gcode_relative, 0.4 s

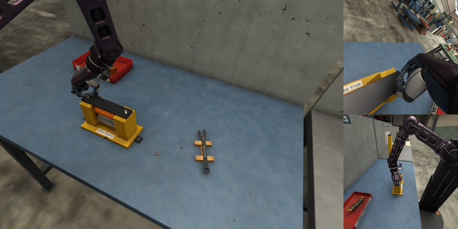R 158 -484 122, 0 0 -100, 79 62 0, 3, tips 14 27 90, 15 49 92, 5 37 53, -8 35 48, -18 34 43. Base. Camera -327 -205 573, 34 -60 -72, -84 -54 5

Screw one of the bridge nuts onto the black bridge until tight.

G91 G1 X1.4 Y1.5 Z0.3 A0.4 B-0.2 C28.1 S8.3
M100 (thumb) -1.2 -7.2 1.2
M100 (index) -1.8 6.9 0.6
M100 (middle) 0.0 -1.1 0.0
M100 (ring) 0.1 -1.1 0.1
M100 (little) -0.3 -1.1 0.2
